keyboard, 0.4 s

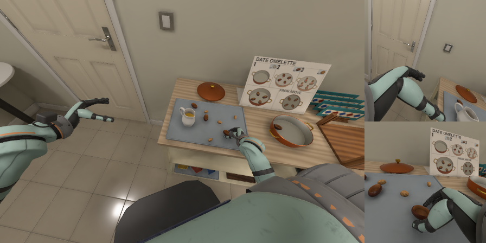R 276 583 342, -42 82 39, 68 0 73, 24, tips 13 14 105, 12 65 105, 6 36 62. L -240 319 272, 79 45 42, 48 -3 -87, 81, tips 13 10 103, 18 -89 104, 3 -89 105. Base. Camera 605, 3 81 58, 100 -3 0

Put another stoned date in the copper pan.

R> a1 x8 thumb 0 6 0 index 0 -6 0
